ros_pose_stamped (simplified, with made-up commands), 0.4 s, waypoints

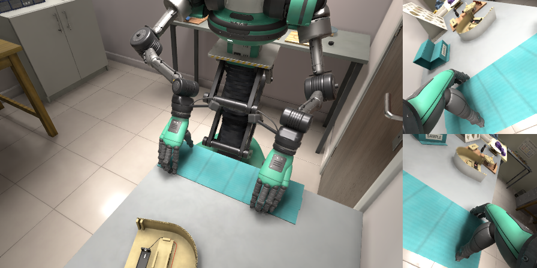R 568 -18 820, -8 9 -99, 99 -6 -8, 96, tips 15 -12 123, 21 106 124, 4 108 125, -13 107 122, -28 104 102. L 584 245 820, -9 -5 -99, -99 7 9, 96, tips 15 12 123, 21 -106 124, 4 -107 125, -12 -107 122, -28 -104 102. Base. Camera 1034 248 1405, -68 -29 -67, -40 92 1
right_pose: {position: {x: 0.5679, y: -0.0179, z: 0.8199}, orientation: {x: -0.728, y: -0.683, z: -0.002, w: 0.057}}
right_gripper: {position: 0.0960}
right_thumb: {thumb_x: 0.0150, thumb_y: -0.0120, thumb_z: 0.1231}
right_index: {index_x: 0.0211, index_y: 0.1057, index_z: 0.1242}
right_middle: {middle_x: 0.0045, middle_y: 0.1082, middle_z: 0.1249}
right_ring: {ring_x: -0.0125, ring_y: 0.1067, ring_z: 0.1216}
right_little: {little_x: -0.0281, little_y: 0.1044, little_z: 0.1022}
left_pose: {position: {x: 0.5843, y: 0.2450, z: 0.8203}, orientation: {x: 0.682, y: -0.730, z: -0.013, w: 0.052}}
left_gripper: {position: 0.0960}
left_thumb: {thumb_x: 0.0151, thumb_y: 0.0121, thumb_z: 0.1230}
left_index: {index_x: 0.0211, index_y: -0.1057, index_z: 0.1242}
left_middle: {middle_x: 0.0041, middle_y: -0.1070, middle_z: 0.1251}
left_ring: {ring_x: -0.0125, ring_y: -0.1069, ring_z: 0.1215}
left_little: {little_x: -0.0281, little_y: -0.1044, little_z: 0.1022}
base: {forward: 0.0000, left: 0.0000, turn_left: 0.000}

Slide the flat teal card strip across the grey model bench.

right_pose: {position: {x: 0.5334, y: -0.0230, z: 0.8176}, orientation: {x: -0.731, y: -0.680, z: 0.005, w: 0.063}}
right_thumb: {thumb_x: 0.0149, thumb_y: -0.0120, thumb_z: 0.1231}
right_index: {index_x: 0.0211, index_y: 0.1056, index_z: 0.1242}
right_middle: {middle_x: 0.0034, middle_y: 0.1038, middle_z: 0.1257}
right_ring: {ring_x: -0.0126, ring_y: 0.1067, ring_z: 0.1216}
right_little: {little_x: -0.0282, little_y: 0.1043, little_z: 0.1022}
left_pose: {position: {x: 0.5529, y: 0.2403, z: 0.8191}, orientation: {x: 0.677, y: -0.733, z: -0.021, w: 0.058}}
left_thumb: {thumb_x: 0.0151, thumb_y: 0.0120, thumb_z: 0.1231}
left_middle: {middle_x: 0.0043, middle_y: -0.1032, middle_z: 0.1260}
